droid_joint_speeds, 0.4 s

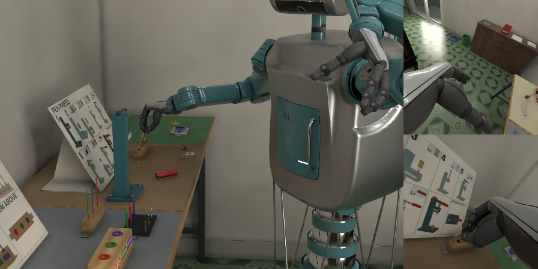R joints -37 51 35 125 -2 -75 91, 347 -622 130, 29 -35 -89, 26 -87 42, 8, tips 15 34 124, 25 55 125, 6 58 125. L joints 49 102 10 143 -92 115 -12, 347 427 442, 78 -1 -62, 25 -91 33, 96, tips 15 12 123, 21 -106 124, 4 -106 125. Torso joints 257. Base. Camera 1010 1256 628, -41 -88 -25, -91 42 0

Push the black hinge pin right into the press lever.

[-0.06, -0.39, -0.71, 0.25, -1.76, 0.45, 0.47, 1.00, 0.000, 0.000, 0.000, 0.000, 0.000, 0.000, 0.000, 0.000, 0.000, 0.00, 0.01, 0.01, -0.01, 0.01, 0.00, 0.00, 0.00, 0.000, 0.000, 0.000, 0.000, 0.000, 0.000, 0.000, 0.000, 0.000, -0.002, 0.000, 0.000, 0.000]
